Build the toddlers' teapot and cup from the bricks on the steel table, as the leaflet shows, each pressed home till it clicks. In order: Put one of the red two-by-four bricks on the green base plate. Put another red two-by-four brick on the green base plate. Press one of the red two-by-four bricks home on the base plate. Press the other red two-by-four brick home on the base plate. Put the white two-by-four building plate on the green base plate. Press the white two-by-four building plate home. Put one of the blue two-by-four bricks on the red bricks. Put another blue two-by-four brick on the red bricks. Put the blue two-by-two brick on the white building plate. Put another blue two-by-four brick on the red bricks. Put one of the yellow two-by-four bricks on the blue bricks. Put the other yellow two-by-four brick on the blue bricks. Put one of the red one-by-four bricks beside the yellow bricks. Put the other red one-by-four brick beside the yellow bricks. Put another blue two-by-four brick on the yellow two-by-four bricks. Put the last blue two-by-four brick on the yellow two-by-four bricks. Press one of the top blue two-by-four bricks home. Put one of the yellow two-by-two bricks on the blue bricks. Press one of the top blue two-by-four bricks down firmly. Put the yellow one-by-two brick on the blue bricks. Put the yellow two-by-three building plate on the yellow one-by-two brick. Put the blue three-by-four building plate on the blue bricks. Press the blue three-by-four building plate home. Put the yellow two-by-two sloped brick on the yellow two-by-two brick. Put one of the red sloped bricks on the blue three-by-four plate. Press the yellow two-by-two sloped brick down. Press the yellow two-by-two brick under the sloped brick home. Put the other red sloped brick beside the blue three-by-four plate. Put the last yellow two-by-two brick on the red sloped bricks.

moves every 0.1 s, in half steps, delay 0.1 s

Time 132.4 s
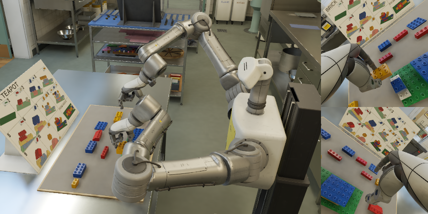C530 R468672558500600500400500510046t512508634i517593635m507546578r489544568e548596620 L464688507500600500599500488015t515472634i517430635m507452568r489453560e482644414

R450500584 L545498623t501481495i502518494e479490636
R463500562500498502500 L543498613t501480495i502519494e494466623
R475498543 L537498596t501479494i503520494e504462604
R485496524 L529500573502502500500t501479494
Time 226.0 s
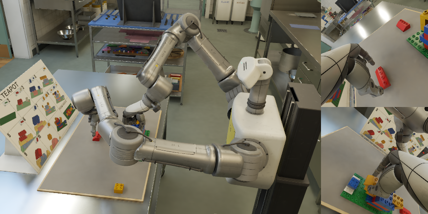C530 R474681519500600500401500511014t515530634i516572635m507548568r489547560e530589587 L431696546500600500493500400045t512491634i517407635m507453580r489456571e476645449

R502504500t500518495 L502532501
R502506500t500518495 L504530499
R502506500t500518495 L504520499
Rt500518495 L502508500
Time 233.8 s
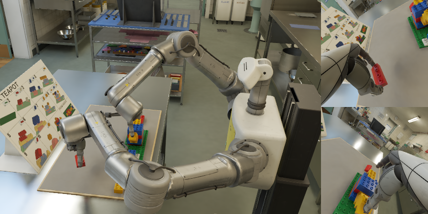C530 R473677531502595530505470595074t509489633i516612634m506547580r489543571e522593544 L426686482500600500536500407039t512488634i517414636m507452568r489454560e494635394

R504474518498500500500t500501500
R505482532496500501500t499497499
R507496539494500499500
R505504540494500499500
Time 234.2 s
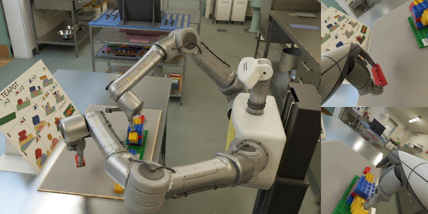C530 R473673533501596529505471596070t509493634i516612634m506547580r489543571e524590547 L427685482500600500536500407039t512488634i517414636m507452568r489454560e494635394

R503512532496500501500
R505520519496500501500t500499500e494506510
R504526507
R502524501
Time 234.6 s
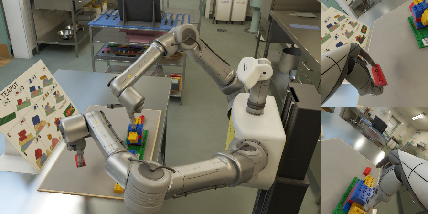C530 R473676540501597525505475597073t509490633i516612634m506547580r489543571e524589554 L426686482500600500536500407039t512488634i517414636m507452568r489454560e494635394

R502520501
R502514501
R502510501
R502508501
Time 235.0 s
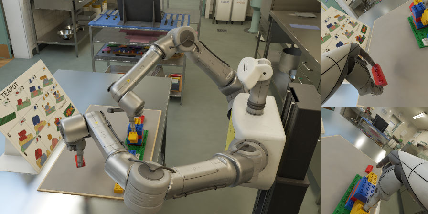C530 R473681540501597525505475597073t509490633i516612634m506547580r489543571e522591553 L426686482500600500536500407039t512488634i517414636m507452568r489454560e494635394

R502508501
L502498501
hold
hold
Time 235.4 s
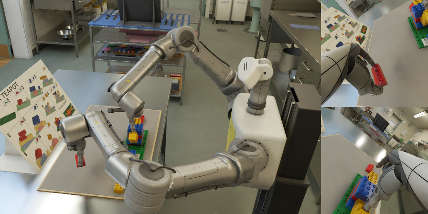C530 R473681539501597523505477597073t509490633i516612634m506547580r489543571e522592554 L427685482500600500536500407039t512488634i517414636m507452568r489454560e494635394

R503506505
R504508507
R506508507
R505508505
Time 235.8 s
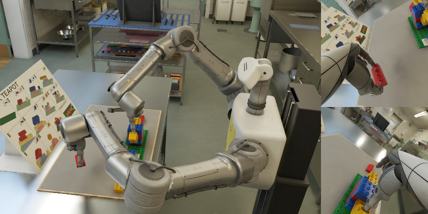C530 R473681540501597523505477597074t509489633i516612634m506547580r489543571e522592555 L427685482500600500536500407039t512488634i517414636m507452568r489454560e494635394

hold
Rt500503501
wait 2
R502492501502500500500t501505501i500497501
R503476503500500500500t501509501i500493501 L503494503500498500500
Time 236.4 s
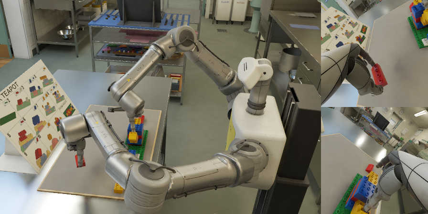C530 R473681540501597522505478597075t509488632i516612634m506547580r489543571e522592555 L427685482500600500536500407039t512488634i517414636m507452568r489454560e494635394

R500458510498498500500t501510501i500490501 L508470506500488500500
R502450524494498501500t502509500i500490500 L515444513500478500500
R501458557490500502500t502510500i500491500 L537432536500466500500
R498472589488500501500t500503500i500501500e523482579 L558440562498458500500e509446514
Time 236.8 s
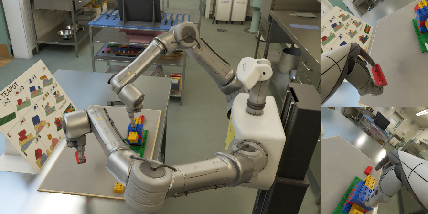C530 R473675542501598520505480598057t510500634i516601636m506547580r489543571e525588559 L428680483500600500543500410039t512488634i517414636m507452568r489454560e495632394

R495488610488500501500t500509500i500491500m501500499r500500499e523490591 L574462581498454500500
R492494615486500501500t500501500i500499500m501500500r501500500e522500602 L583482590500452500500
R494498612486500501500t501503500i500497500r500500501e517520617 L585496589500452500500
R495498608486500501500t500503500i500497500r500500501 L585498591500452500500
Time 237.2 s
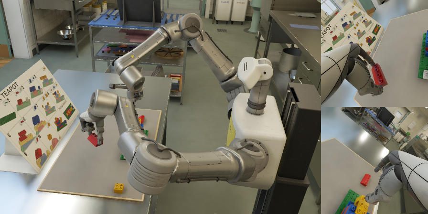C530 R472671562501599510505490599045t512508634i516593636m507547580r489543571e531585579 L441671498500600500570500428039t512488634i517414636m507452568r489454560e496622399

R497502593490500500500t501515499i501485499m500500498r500500498 L585500591500452500500
R498498572492500502500t500501500i500500499m499500500r500500499 L585498591502452500500
R499498549494500501500i500505500e509520547 L585498589500452500500
R500498535t499493500r500500501e502526543 L582500588500454500500
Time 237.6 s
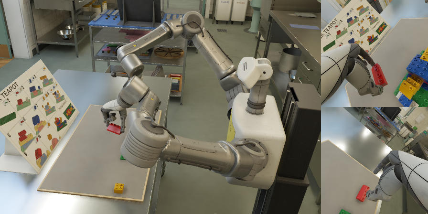C530 R470671581501600501505499600033t513516634i517585635m507547579r490543570e536589598 L458672517500600500590500457039t512488634i517414636m507452568r489454560e491615416

R500500518 L571514576500458500500
L557526559500464500500
R501498498500500500500t500499500 L534532533500474498500e495496575
L515532513500484498500e495504542
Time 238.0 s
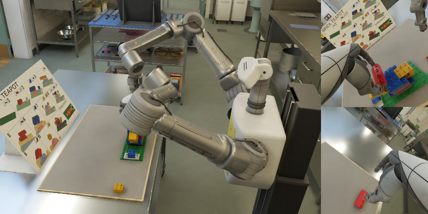C530 R470671587500600500505500600044t512510634i516593636m506547580r490543571e537592604 L473674533500600500599500486039t512488634i517414636m507452568r489454560e489609440

L504520501500492500500
hold
R501496498 Lt504482498i500517497
Lt504482498
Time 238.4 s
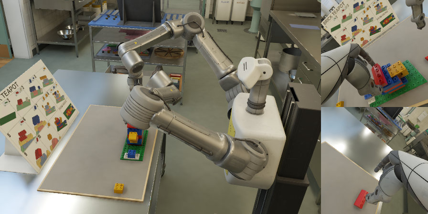C530 R470671586501600500505500600045t512509634i516593636m506547580r490543571e537592604 L475679535500600500600500494039t512488634i517414636m507452568r489454560e488609446

Lt504483499
Lt504483499
R501498498 L501500496t504483499i502516498
R501498496 Lt504483498
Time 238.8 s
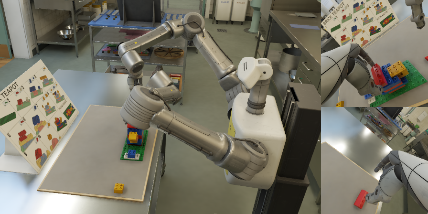C530 R470671586500600500505500600045t512509634i516593636m506547580r490543571e537591604 L475679535500600500600500494039t512488634i515414635m507452568r489454560e488609446

Lt504482498
hold
hold
L503500497
L503502497502502500500
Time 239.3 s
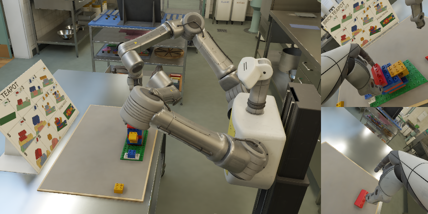C530 R469671586500600500505500600045t512509634i516593636m506547580r490543571e537591604 L475679535500600500600500494039t512488634i516414635m507452568r489454560e488609446

L503502497
hold
L501502498
L501506498
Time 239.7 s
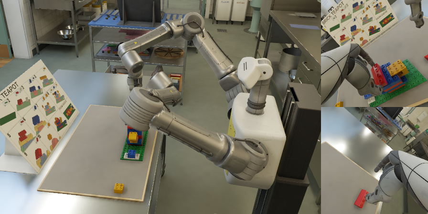C530 R469671586500600500505500600045t512509634i516593636m506547580r490543571e537591604 L475680534501600501600499493039t512488634i516414635m507452568r489454560e488609445

hold
hold
L502510500t504479498i502520497
L502518500t504468494i503531493r500500501
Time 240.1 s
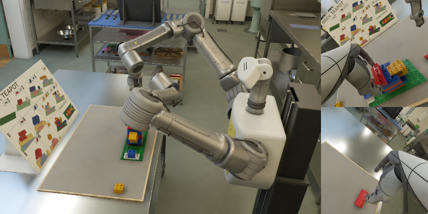C530 R470671586500600500505500600045t512509634i516593636m506547580r490543571e537591604 L475680534501600501600499493039t512488634i516414635m507452568r489454560e488610445

L501524498t505466493i504533492
L501528498t505466493
L501524498t505466493i504533492r500500499
Lt503467493
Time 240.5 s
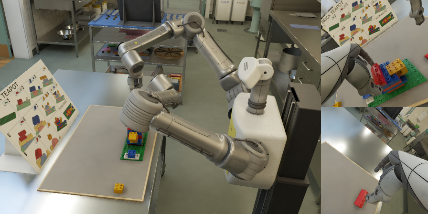C530 R470671586500600500505500600045t512509634i516593636m506547580r490543571e537592604 L475682534500600501600500493038t512487634i516414635m507452568r489454561e487611445

R500500500 Lt503468494i504532493
Lt502469494
Rt500497500i500503500 L501518498t501476497i502523496
Rt499494500i500506500 L502510500t500492500i500508500
Rt499491500i500509500 L502500500500500500500t500501500i499500500
Rt499491500i500509500 L503498497i500499500
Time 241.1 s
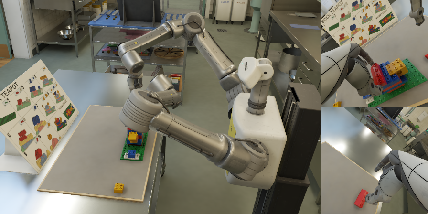C530 R470671586500600500505500600049t511506634i516596636m506547580r490543571e537592604 L475682534500600501600500493039t512488633i516414635m507452568r489454560e487611445

R507498496 L503496497
R530500487500504502500 L503494497t500499500i500499500
R548512478500506502500 L503490497500502500500t500502500i500498500
R546552479500508500500 L502466489500514502500t499504500i500494500m500501504r500501503
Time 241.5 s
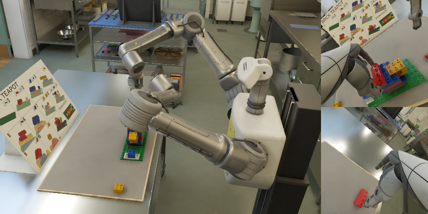C530 R472672585500600500506500600062t510497634i516605636m506547580r490543571e538591604 L475682534500600501600500493042t512490633i516412635m507452568r489454560e487611445

R531592484500510500500 L498444476500528502500i500494500m500502507r500502506
R516600490500508500500e455536492 L493444442500542500500t500501500i501497500m500502508r500503507
R507582494500506500500 L487458409500552498500t500499500m500500507r500501506
R503556495500506500500 L486476386502558500500m500499505r500500505e535530332
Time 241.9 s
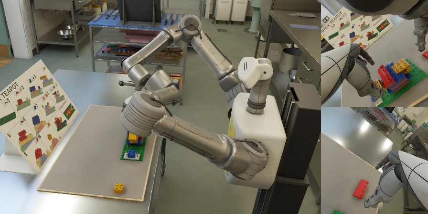C530 R478687583499600500512500599063t510497634i516605636m506547580r490543571e533595604 L474673529499600501597501475047t511494633i516406635m507454575r489456566e489609433

R503538497 L486490380502560500500e549538332
R504518499 L487498382500558500500r500500502e560540346
L487500382500558500500e571540364
L487504384500558498500m500500501e577536381
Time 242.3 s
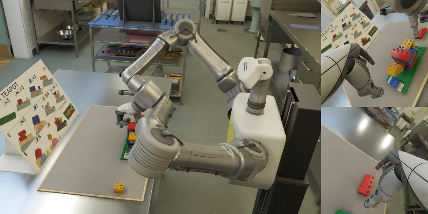C530 R479696582499600500514500599063t510497634i516605636m506547580r490543571e529599604 L471670505499600501578501438046t512493633i517406635m507453580r489456571e499615399

R502498500 L485510384500558498500e576532402
L484522387500558500500e566532423
L485538393500558500500e550532443
L488560406498558499500
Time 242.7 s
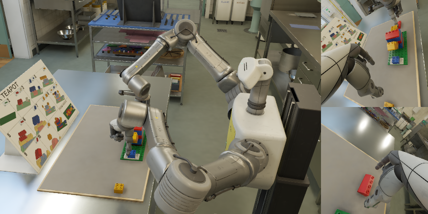C530 R479696582499600500514500599063t510497634i516605636m506547580r490543571e529599604 L468673481499600501546501411046t512492633i517406635m507453580r489456571e516622377

L490576422498556499500
L494582448498550499500
L498574474498542499500
L502558489498530499500
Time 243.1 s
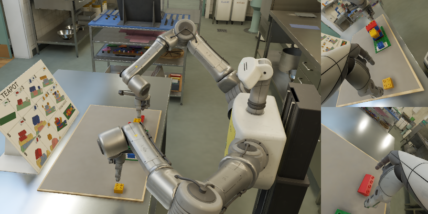C530 R479696582499600500514500599063t510497634i516605636m506547580r490543571e529599604 L466687464499600501508501400046t512492633i517406635m507453580r489456571e520630371

L501540498498518499500
L502520500
L502504501500502500500
hold
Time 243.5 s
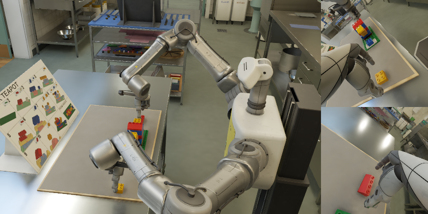C530 R479696582499600500514500599063t510497634i516605636m506547580r490543571e529599604 L465697463500600500492500400046t512492633i517406635m507453580r489456571e516634372

L502498501
hold
hold
R503500503 L503498503
hold
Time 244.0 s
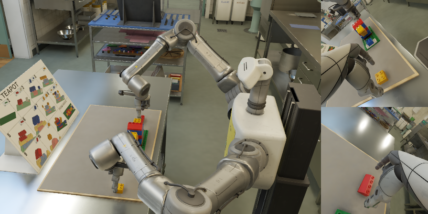C530 R479696582499600500514500599063t510497634i516605636m506547580r490543571e529599604 L465697463500600500492501400046t512492633i517406635m507453580r489456571e516634372

R503500503 L503498503
hold
hold
R502516501t500501500i500499500 Lt500498500i499503500
R502534501500500498500t501505500i500496500e479530507 Lt501494500i500506500
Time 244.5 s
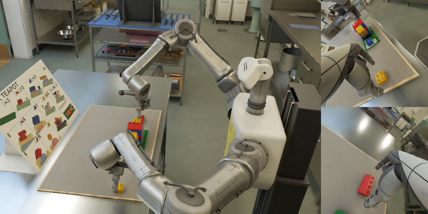C530 R479697582499600500514500599063t510497634i516605636m506547580r490543571e529599604 L466697463500600500492500400046t512492633i517406635m507453580r489456571e516634372

R502536501t501508500i500493500e478536511 Lt502491500i500509500
R503524503t502510500i500491500e484530512 Lt502490500i500510500
R502512501t502510500i500490500 Lt502490501i500505501
Rt502510500i500490500 Li500505500
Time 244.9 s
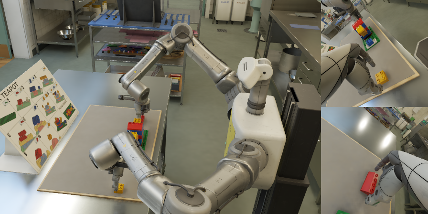C530 R479703582501600500514500599051t511505634i516597636m506547580r490543571e526605606 L465697463500600500492500400033t513484633i516416635m507453580r489456571e516634372

Rt500503500i500498500 Lt499502500
R502498501t501514499i501488499m501500498r500500498 Lt500492498i501515497m500500498r500500498
Rt502525496i502475496m501500496r500500497 Lt500501500i500501500m499500500r500500501
R502494501500504500500t503533493i503468493r500500497 Lt500497500i500501500r500500501
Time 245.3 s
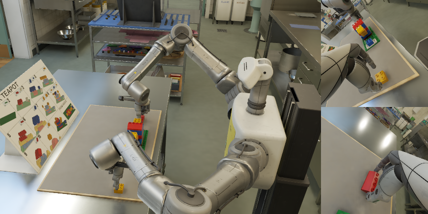C530 R479704582500600500514500599038t512513634i517590636m506547580r490543571e525605606 L466697463500600501492501400023t514478634i517424635m507453580r489456570e516634372

R502470500500520500500t502530494i502470495m500500497r500500497 Lt499502501i499494501m500500501
R501444498500536500500t502529494i502471495m500500497r500500497
R502430491500548500500t502527495i502474496m500500497r500500497
R501428485500554500500t501523496i502476496m500500497r500500497
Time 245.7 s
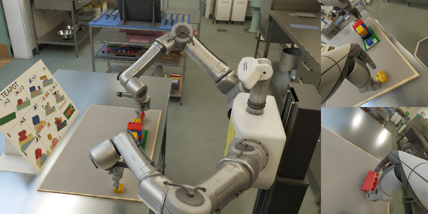C530 R479698582500600500528500596036t513515634i516588635m507547575r490544567e526604605 L465697463500600500492500400023t514477634i516422635m507453580r489456571e516634372

R500430475500556500500t501521497i502479497m500500497r500501497
R498436464500558500500t501519497i502481497m500500497r500501497
R497446451500558500500t500518498i501482498m500500497e481496461
R497458441500556500500t501517498m500501498r500501498e475500456
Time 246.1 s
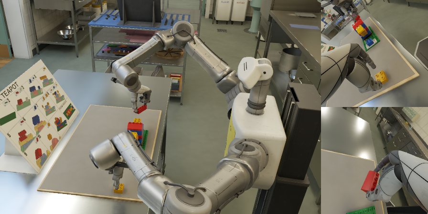C530 R478683577500600500563500578037t513515634i517589635m507547571r490544563e526601602 L466697463500600500492500400024t514478634i516421635m507453580r489456571e516634372

R497474433500556500500t501517498i501483498m500501498e472508457
R496486429500558498500t500518498m500501499r499501499e469516462
R495496427498558499500t501518497m500501499r499501499e469520466
R497498427498556500500t501518497i501482498
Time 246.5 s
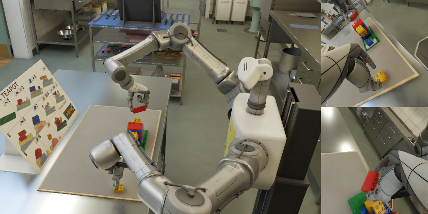C530 R477677563500600501589500546037t513514634i517589635m507548568r489546561e521601593 L466697463500600500492500400024t514478634i516421635m507453580r489456571e516634372

R497500427498556500500t501518497
R496500429498554500500t501518498
R497508445498544500500t500518498
R500514465498532500500t500518498
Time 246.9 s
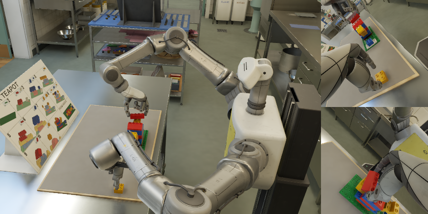C530 R476677548500600501600500507038t513515634i516589635m507549568r489546560e517604588 L466697463500600500492500400024t514478634i516421635m507453580r489456571e516634372

R502512483498518500500t501519497
Rt501519497
Rt501519497i502481498
Rt500519498
